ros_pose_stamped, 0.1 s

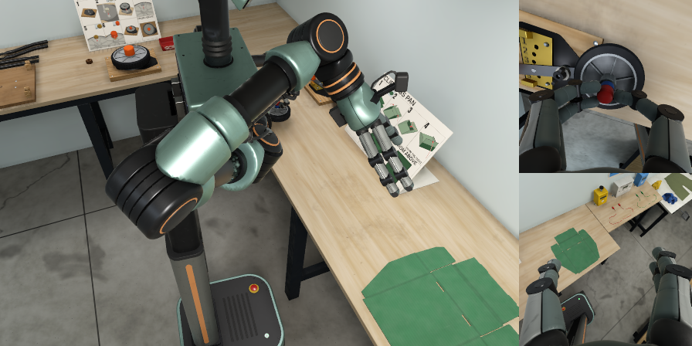R 277 -414 1570, 52 -44 -73, -47 -86 19, 126, tips 0 -75 146, 12 74 147, -12 74 147. L 383 595 959, -4 10 -99, 36 -93 -10, 17, tips 0 19 130, 12 -14 131, -12 -15 131. Base. Camera -63 -827 2032, 17 68 -71, 97 -25 0
right_pose: {position: {x: 0.2770, y: -0.4139, z: 1.5696}, orientation: {x: 0.910, y: -0.197, z: 0.322, w: 0.175}}
right_gripper: {position: 0.1261}
right_thumb: {thumb_x: 0.0000, thumb_y: -0.0749, thumb_z: 0.1456}
right_index: {index_x: 0.0115, index_y: 0.0737, index_z: 0.1467}
right_middle: {middle_x: -0.0115, middle_y: 0.0737, middle_z: 0.1467}
left_pose: {position: {x: 0.3833, y: 0.5954, z: 0.9588}, orientation: {x: -0.982, y: -0.182, z: 0.012, w: 0.051}}
left_gripper: {position: 0.0169}
left_thumb: {thumb_x: 0.0000, thumb_y: 0.0193, thumb_z: 0.1297}
left_index: {index_x: 0.0115, index_y: -0.0140, index_z: 0.1313}
left_middle: {middle_x: -0.0115, middle_y: -0.0152, middle_z: 0.1312}
base: {forward: 0.0000, left: 0.0000, turn_left: 0.000}

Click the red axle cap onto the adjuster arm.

right_pose: {position: {x: 0.2770, y: -0.4138, z: 1.5695}, orientation: {x: 0.910, y: -0.197, z: 0.322, w: 0.174}}
left_pose: {position: {x: 0.3830, y: 0.5953, z: 0.9585}, orientation: {x: -0.982, y: -0.182, z: 0.013, w: 0.051}}
left_gripper: {position: 0.0358}
left_thumb: {thumb_x: 0.0000, thumb_y: 0.0303, thumb_z: 0.1297}
left_index: {index_x: 0.0115, index_y: -0.0280, index_z: 0.1303}
left_middle: {middle_x: -0.0115, middle_y: -0.0282, middle_z: 0.1302}
base: {forward: 0.0001, left: 0.0000, turn_left: 0.000}
